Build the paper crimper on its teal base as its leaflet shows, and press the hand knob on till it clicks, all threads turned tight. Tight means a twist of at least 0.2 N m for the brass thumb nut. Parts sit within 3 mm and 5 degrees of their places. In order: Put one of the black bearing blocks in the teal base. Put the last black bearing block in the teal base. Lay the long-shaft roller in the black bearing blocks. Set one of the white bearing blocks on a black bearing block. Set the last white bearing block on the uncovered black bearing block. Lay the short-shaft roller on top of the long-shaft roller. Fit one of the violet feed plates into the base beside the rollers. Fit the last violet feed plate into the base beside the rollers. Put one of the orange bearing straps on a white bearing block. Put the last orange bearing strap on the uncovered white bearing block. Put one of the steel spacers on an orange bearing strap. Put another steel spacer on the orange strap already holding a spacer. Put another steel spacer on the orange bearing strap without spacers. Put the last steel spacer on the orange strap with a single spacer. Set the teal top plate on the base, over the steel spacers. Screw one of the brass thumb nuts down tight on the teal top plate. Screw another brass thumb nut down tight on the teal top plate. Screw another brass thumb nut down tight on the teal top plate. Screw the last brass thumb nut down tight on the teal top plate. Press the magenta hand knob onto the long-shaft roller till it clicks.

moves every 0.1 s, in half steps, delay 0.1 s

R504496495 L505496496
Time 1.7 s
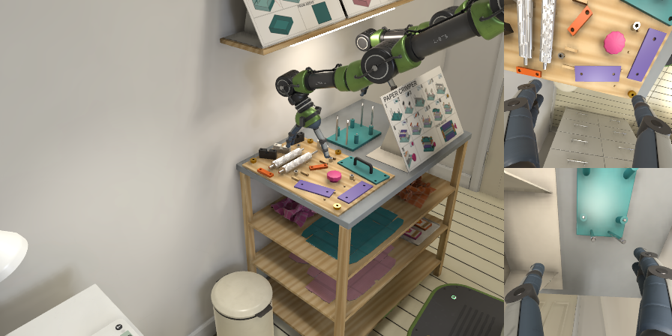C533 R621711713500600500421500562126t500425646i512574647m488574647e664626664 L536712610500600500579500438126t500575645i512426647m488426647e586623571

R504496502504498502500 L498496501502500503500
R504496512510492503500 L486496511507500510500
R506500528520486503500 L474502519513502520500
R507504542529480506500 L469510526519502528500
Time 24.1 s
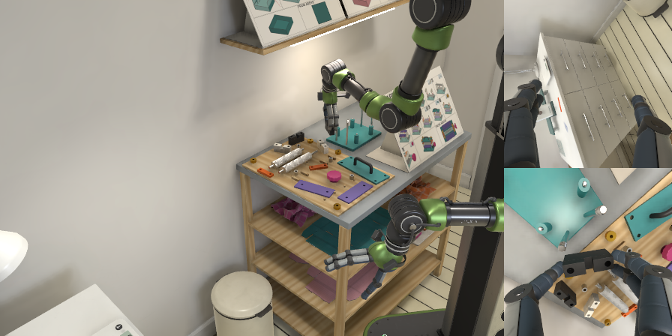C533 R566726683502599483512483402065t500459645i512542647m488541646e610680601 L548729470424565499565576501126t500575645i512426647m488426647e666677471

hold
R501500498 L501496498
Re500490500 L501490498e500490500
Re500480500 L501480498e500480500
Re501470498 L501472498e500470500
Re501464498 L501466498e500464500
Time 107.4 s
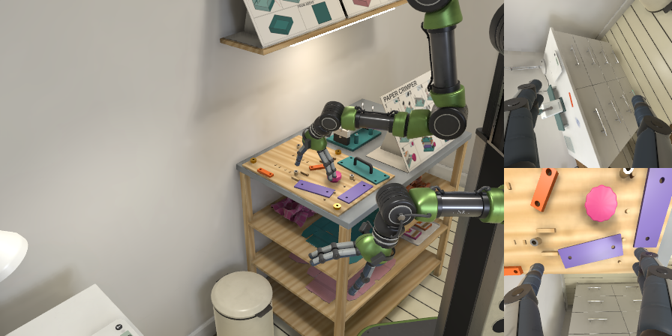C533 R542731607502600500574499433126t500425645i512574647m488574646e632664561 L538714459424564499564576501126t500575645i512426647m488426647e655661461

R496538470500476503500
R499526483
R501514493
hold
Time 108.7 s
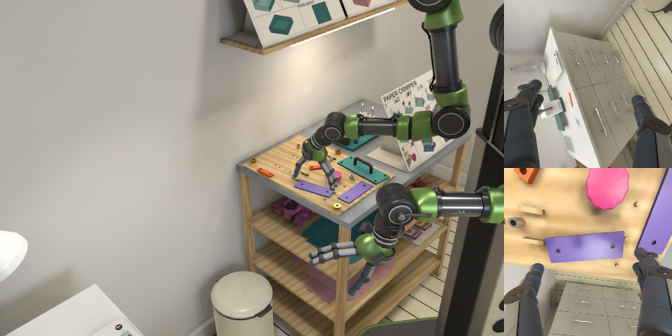C533 R541738602500600501584500446126t500425645i512574647m488574646e635664561 L538714459424564499564576501126t500575645i512426647m488426647e655661461

Rt500482489i500519489m500519489
Rt500477484i500524484m500524485
Rt500481485i500520485m500520485
hold
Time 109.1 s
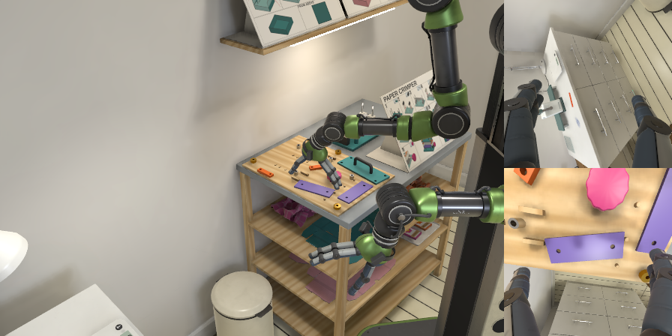C533 R541738602500600501584500446126t500409636i512590638m488590638e635664561 L538714459424564499564576501126t500575645i512426647m488426647e655661461

Rm500505495
hold
Ri500503498m500503498
R500502500t500509506i500491506m500490506
R500504500t500513509i500487508m500487508
R499508502t500513509m500487508
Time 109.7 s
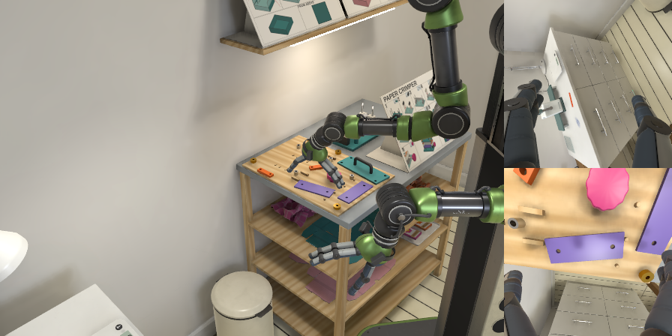C533 R541739602500600501584500446126t500401630i512600630m488600631e635664561 L538714459424564499564576501126t500575645i512426647m488426647e655661461

R499508502t500504503i500490506m500491506
R499510502t500504503
R499510502i500499501m500499501
R499510502t500511506i500494503m500494503
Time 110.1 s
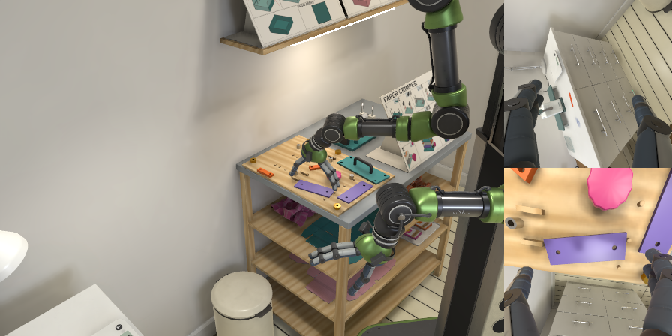C533 R541740602500600501584500446126t500413638i512585640m488585640e634664562 L538714459424564499564576501126t500575645i512426647m488426647e655661461

R499508502t500504502i500498501m500497502
R499508502t500499500i500499501m500499501
R499510502t500496498
R499512502498500499500
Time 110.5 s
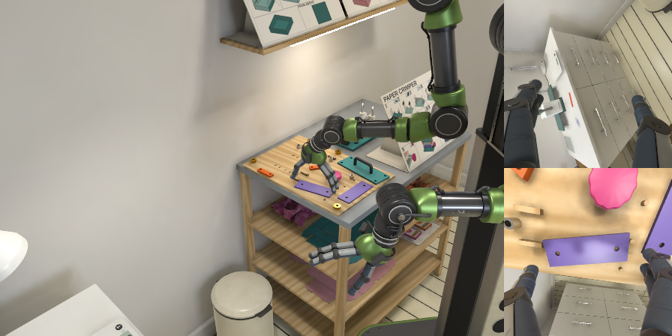C533 R540742602500600501584500446126t500417641i512583641m488583641e633664562 L538714459424564499564576501126t500575645i512426647m488426647e655661461

R500516503t500499499
R502524501
R502534501
R501532498
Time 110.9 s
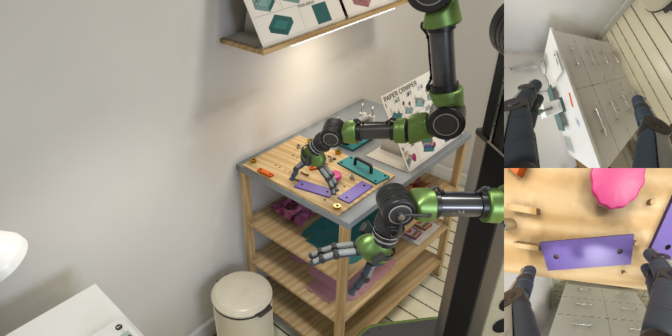C533 R540745602501600500584499446126t500415640i512584641m488583641e632665562 L538714459424564499564576501126t500575645i512426647m488426647e655661461

R500520500
R500508500
hold
hold
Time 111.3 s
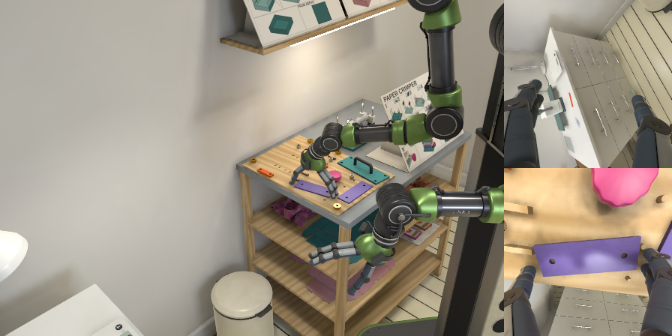C533 R540749602501600500584499446126t500415640i512584641m488583641e631665563 L538714459424564499564576501126t500575645i512426647m488426647e655661461

hold
Rt500504503i500495503m500494503
hold
Rt500505503i500495503m500495503
Rt500506504i500495503m500496503
Rt500507504i500495503m500496503
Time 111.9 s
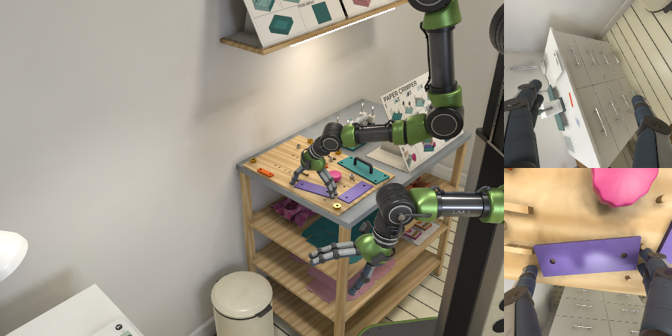C533 R540748603501600500584500446126t500418641i512580643m488580643e631665563 L538714459424564499564576501126t500575645i512426647m488426647e655661461

Rt500507503i500494503m500494503
Rt500510503i500493503m500492503
Ri500493502m500491502
Rt500501500i500497501m500498501
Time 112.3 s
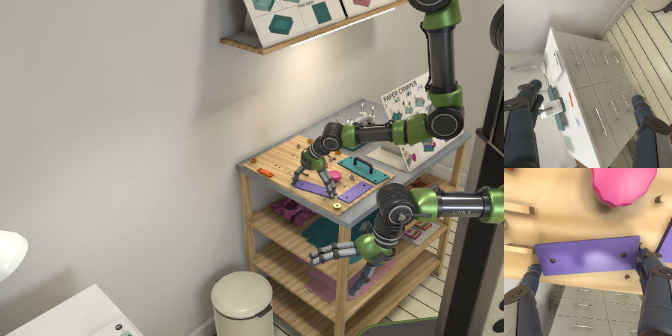C533 R540748602500600500584500446126t500422644i512578645m488578645e631665563 L538714459424564499564576501126t500575645i512426647m488426647e655661461

Rt500502501i500496502m500496502
R502504501500500500500t500506503i500494503m500494503
Rt500509504i500492503m500491503
R503498500
R503488500t500511505i500489504m500489504
R502472507500506500500
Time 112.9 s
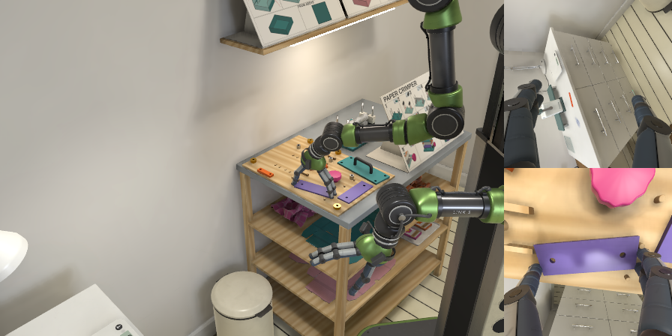C533 R540748602500600500584500446126t500423644i512576645m488576645e631665563 L538714459424564499564576501126t500575645i512426647m488426647e655661461

R504452517500512500500
R508440536501522498500
R513434561501532498500
R518438584501540496500
